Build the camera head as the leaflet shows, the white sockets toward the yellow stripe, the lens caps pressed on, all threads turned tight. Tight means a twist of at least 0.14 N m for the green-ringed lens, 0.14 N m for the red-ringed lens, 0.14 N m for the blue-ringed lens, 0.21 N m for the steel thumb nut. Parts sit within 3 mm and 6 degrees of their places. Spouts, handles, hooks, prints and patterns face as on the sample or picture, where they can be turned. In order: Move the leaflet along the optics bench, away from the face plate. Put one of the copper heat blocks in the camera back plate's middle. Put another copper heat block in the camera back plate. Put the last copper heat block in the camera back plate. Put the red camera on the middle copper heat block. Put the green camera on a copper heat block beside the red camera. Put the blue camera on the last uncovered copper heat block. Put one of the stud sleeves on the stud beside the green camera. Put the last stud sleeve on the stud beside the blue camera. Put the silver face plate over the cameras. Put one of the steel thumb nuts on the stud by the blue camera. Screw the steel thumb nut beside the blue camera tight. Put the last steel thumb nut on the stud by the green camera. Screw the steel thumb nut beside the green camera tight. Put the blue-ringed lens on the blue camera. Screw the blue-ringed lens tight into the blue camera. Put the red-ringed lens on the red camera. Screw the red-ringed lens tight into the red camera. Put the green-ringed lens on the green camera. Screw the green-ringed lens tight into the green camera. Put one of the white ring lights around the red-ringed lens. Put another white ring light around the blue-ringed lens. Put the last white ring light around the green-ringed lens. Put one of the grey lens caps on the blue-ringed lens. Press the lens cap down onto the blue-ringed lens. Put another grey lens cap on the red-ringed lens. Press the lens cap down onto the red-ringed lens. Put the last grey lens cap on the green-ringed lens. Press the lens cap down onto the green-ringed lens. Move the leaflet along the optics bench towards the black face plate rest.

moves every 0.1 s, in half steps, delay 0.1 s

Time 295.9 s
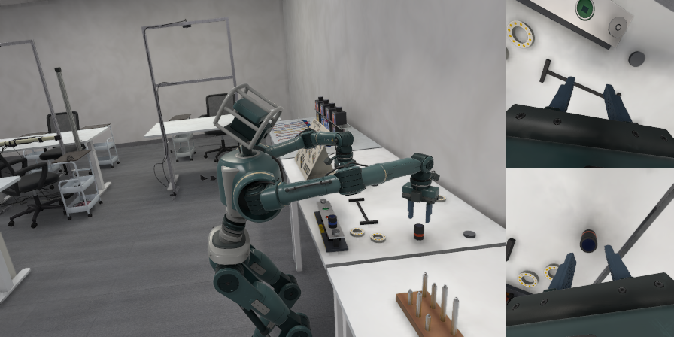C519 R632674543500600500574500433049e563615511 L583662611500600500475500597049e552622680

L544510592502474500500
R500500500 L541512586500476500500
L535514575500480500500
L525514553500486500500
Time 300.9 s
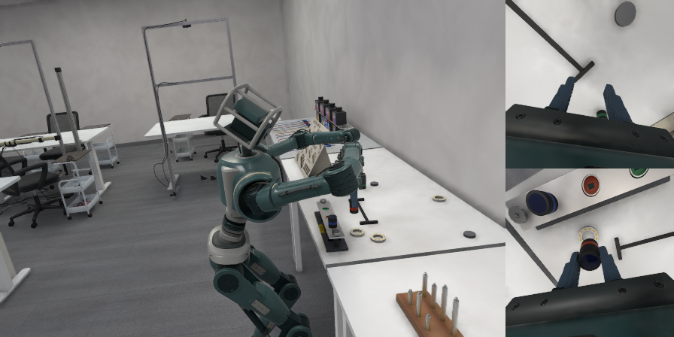C519 R576663565500600500504500600032e553606493 L596667638500600500450500587049e545626692

R441502524500438500500e503496508
R441506524500438500500
R445508523500444500500
R454510518500452500500
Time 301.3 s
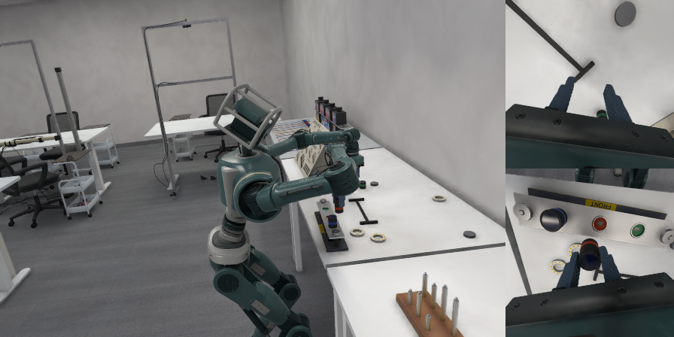C519 R561664571500600500452500588032e554607496 L596667638500600500450500587049e545626692

R469510511500466500500
R483508507500478502500
R490506504500488502500
R496504503500494500500
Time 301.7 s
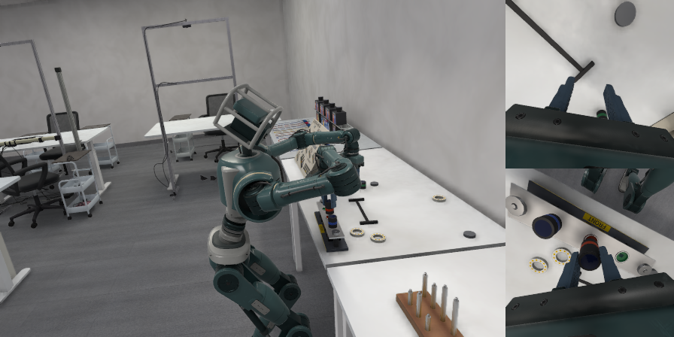C519 R555666573500600500432500574032e556608497 L596667638500600500450500587049e545626691

hold
R500502500
hold
hold
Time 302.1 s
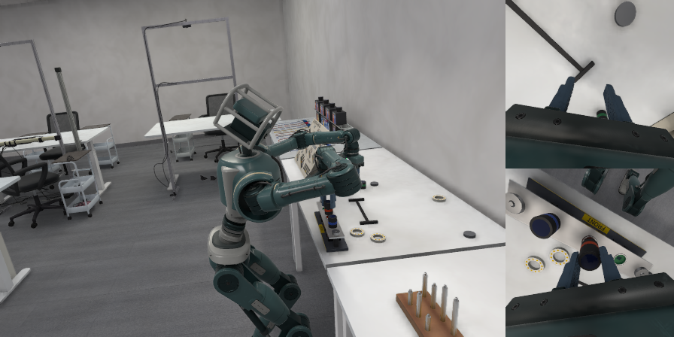C519 R555666574500600500431500572032e556608498 L596667638500600500450500587049e545626692

R500508500
R500516500498500502500
R500514500
R500508500500500500500
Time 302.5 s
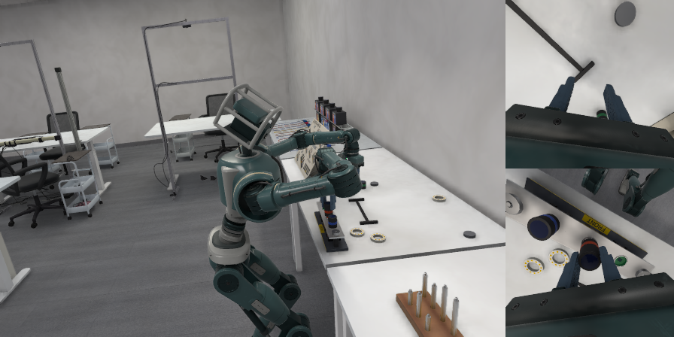C519 R555669573499600499431500573032e556610498 L596667638500600500450500587049e545626692

hold
R500502500
hold
hold
R500502500500544500505e496486501
